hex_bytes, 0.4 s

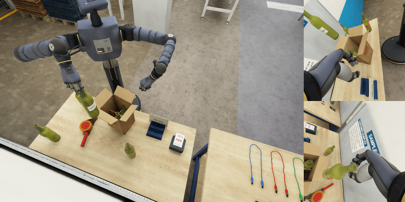R -393 627 493, -14 99 -10, 57 0 -82, 20, tips 16 28 124, 25 65 126, 6 61 124, -10 43 56, -22 42 51. L -30 857 677, 5 100 1, 98 -5 20, 23, tips 15 -28 124, 23 -65 126, 6 -66 125, -10 -40 66, -22 -40 59. Base. Camera 1320, 1 84 55, 100 -1 0

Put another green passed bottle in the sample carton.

BCE6708107E57F87CCF2580080080080080080080480E812800800800800800800800800800800800800C34800800800800800800800800800800800800800800800800800800
